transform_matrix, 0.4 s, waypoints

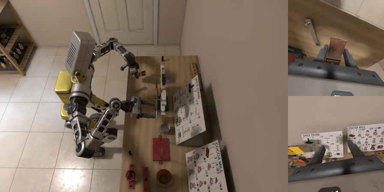R 524 -300 424, 93 1 -36, 5 -99 11, 72. L 408 226 86, 24 0 -97, -10 99 -3, 49. Base. Camera 509 -838 1402, -3 54 -84, 100 0 -4
right matrix: 0.359 0.049 0.932 0.524 0.122 -0.992 0.005 -0.300 0.925 0.112 -0.362 0.424; gripper: 0.072
left matrix: -0.967 -0.100 0.236 0.408 -0.103 0.995 -0.003 0.226 -0.235 -0.027 -0.972 0.086; gripper: 0.049
base: 0.000 0.000 0.000

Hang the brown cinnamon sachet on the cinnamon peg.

right matrix: 0.360 0.049 0.932 0.524 0.122 -0.993 0.005 -0.300 0.925 0.112 -0.363 0.423
left matrix: -0.823 -0.053 0.565 0.456 -0.075 0.997 -0.016 0.208 -0.563 -0.056 -0.825 0.120; gripper: 0.048
